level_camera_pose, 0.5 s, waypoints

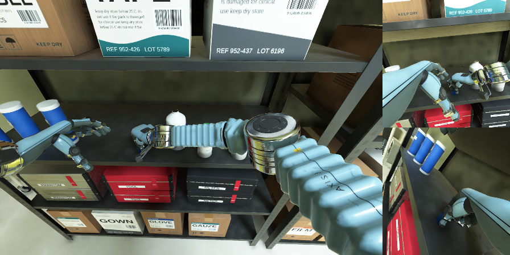R -218 464 485, -10 99 11, -69 -15 71, 5, tips 17 68 127, 16 110 128, 7 69 80, -9 62 65, -21 61 57. L -268 306 320, 55 82 15, 8 12 -99, 108, tips 16 -23 126, 25 -155 127, 6 -155 127, -11 -156 122, -28 -156 103. Camera 493, 0 60 80, 100 0 0
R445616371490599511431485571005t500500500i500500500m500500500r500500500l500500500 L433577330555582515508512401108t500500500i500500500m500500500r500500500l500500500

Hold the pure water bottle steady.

R447608370490599511430485570000t499507499i502489498m501499496r500500495l500501495
